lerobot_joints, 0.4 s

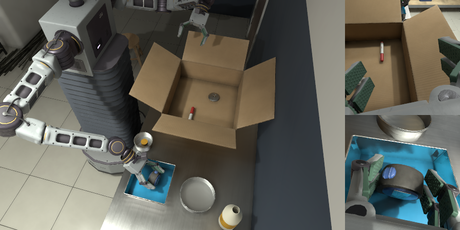R joints 89 97 -116 113 -153 30 69, 557 -563 945, 75 -17 -64, -21 -98 1, 71. L joints 61 38 -39 95 -69 88 -26, 564 70 1223, -14 -79 -59, -95 -5 30, 112. Torso joints 408. Camera 734 -958 1997, -14 58 -80, 97 25 1
{"right_j1.pos": 89.0, "right_j2.pos": 96.6, "right_j3.pos": -115.9, "right_j4.pos": 113.0, "right_j5.pos": -153.5, "right_j6.pos": 30.3, "right_j7.pos": 69.1, "right_grip.pos": 64, "left_j1.pos": 61.2, "left_j2.pos": 37.9, "left_j3.pos": -39.2, "left_j4.pos": 95.0, "left_j5.pos": -69.2, "left_j6.pos": 87.8, "left_j7.pos": -26.0, "left_grip.pos": 100, "t1.pos": 407.9}

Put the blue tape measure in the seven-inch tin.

{"right_j1.pos": 89.0, "right_j2.pos": 96.6, "right_j3.pos": -116.0, "right_j4.pos": 112.9, "right_j5.pos": -153.5, "right_j6.pos": 30.2, "right_j7.pos": 69.2, "right_grip.pos": 81, "left_j1.pos": 61.3, "left_j2.pos": 37.8, "left_j3.pos": -39.3, "left_j4.pos": 94.9, "left_j5.pos": -69.2, "left_j6.pos": 87.8, "left_j7.pos": -26.1, "left_grip.pos": 100, "t1.pos": 407.9}
